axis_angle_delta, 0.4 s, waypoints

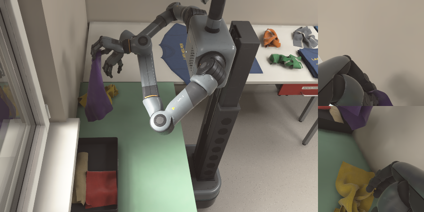R 499 -215 935, 0 1 -100, 82 58 1, 40, tips 17 18 123, 26 75 125, 6 75 125, -15 75 121. L 573 59 1279, 71 -1 -71, -71 1 -71, 0, tips 16 -41 123, 24 -50 125, 6 -48 124, -13 -48 121. Base. Camera 455 1203 2133, -12 -69 -72, -99 9 8

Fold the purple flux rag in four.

right position: 0.0 0.0 0.0; gripper: 4.0; thumb: 0.0 -0.1 0.0; index: 0.0 0.0 0.0; middle: 0.0 0.1 0.0; ring: 0.0 0.0 0.0
left position: 0.1 0.1 0.1; rotation: 0.16 -0.32 0.93 0.4; thumb: 0.5 -2.9 -1.5; index: -0.2 1.9 -0.9; middle: 0.0 0.7 -0.4; ring: 0.0 0.0 0.0
base: 0.0 0.0 0.0
